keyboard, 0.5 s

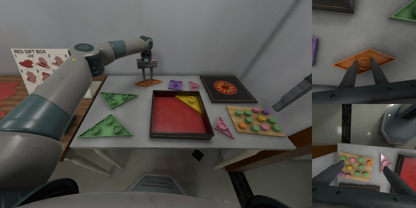R 493 280 226, 0 100 0, -100 0 7, 128. L -61 481 659, 0 100 0, -98 0 -21, 40. Base. Camera 1290, 0 75 66, 100 0 0

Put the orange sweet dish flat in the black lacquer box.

L> d16 r52 s21 e3 x14
